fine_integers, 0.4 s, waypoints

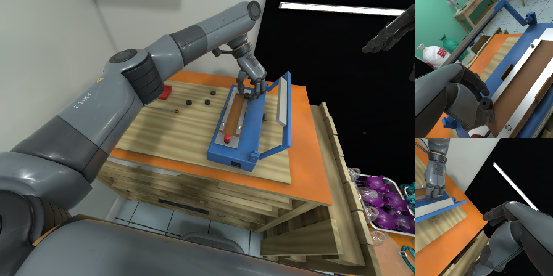R 522 -303 321, 0 0 -100, 97 26 0, 96, tips 17 -13 122, 29 106 123, 6 107 125, -18 107 121. L 630 -37 111, 0 0 -100, 45 89 0, 27, tips 17 -25 123, 26 -69 125, 6 -69 124, -13 -40 67. Base. Camera 123 15 482, 59 12 -80, 19 -98 0
52218,-30261,32051,19126,24912,-70,9600,1689,-1277,12192,2906,10601,12348,560,10705,12460,-1798,10686,12106,63004,-3750,11063,7269,30554,-43,2734,1703,-2503,12321,2552,-6889,12451,560,-6885,12434,-1309,-4008,6664,0,0,0

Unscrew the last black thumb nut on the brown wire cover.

52225,-30308,32025,19131,24915,-67,9600,1682,-1267,12194,2905,10594,12350,560,10697,12462,-1797,10677,12109,63033,-3815,11077,7288,30559,-69,1963,1703,-2903,12322,2552,-6489,12451,560,-6385,12435,-1320,-4018,6615,4,0,-4
